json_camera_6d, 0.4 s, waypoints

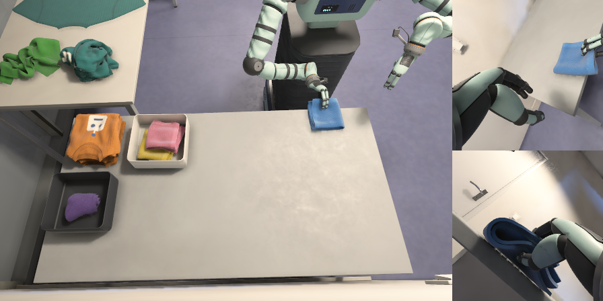R 420 -190 1192, 14 99 5, 4 4 -100, 6, tips 13 31 103, 18 50 105, 4 50 104. L 617 -264 1047, 3 42 91, 47 -80 36, 36, tips 13 -15 105, 18 -64 105, 3 -63 105. Base. Camera 1797, -3 -42 -91
{"right": {"position": [0.420, -0.190, 1.192], "rotation": [0.989, -0.140, 0.037, 0.043, 0.043, -0.998], "gripper": 0.006, "thumb": [0.013, 0.031, 0.103], "index": [0.018, 0.050, 0.105], "middle": [0.004, 0.050, 0.104]}, "left": {"position": [0.617, -0.264, 1.047], "rotation": [-0.880, -0.420, 0.221, 0.474, -0.804, 0.360], "gripper": 0.036, "thumb": [0.013, -0.015, 0.105], "index": [0.018, -0.064, 0.105], "middle": [0.003, -0.063, 0.105]}, "base": [0.000, 0.000, 0.000]}

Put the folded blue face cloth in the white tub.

{"right": {"position": [0.403, -0.191, 1.084], "rotation": [0.989, -0.143, 0.036, 0.102, 0.488, -0.867], "gripper": 0.000, "thumb": [0.014, 0.046, 0.097], "index": [0.017, 0.039, 0.101], "middle": [0.003, 0.046, 0.103]}, "left": {"position": [0.617, -0.264, 1.047], "rotation": [-0.880, -0.420, 0.222, 0.474, -0.804, 0.359], "gripper": 0.036, "thumb": [0.013, -0.014, 0.105], "index": [0.018, -0.064, 0.105], "middle": [0.003, -0.063, 0.105]}, "base": [0.000, 0.000, 0.000]}
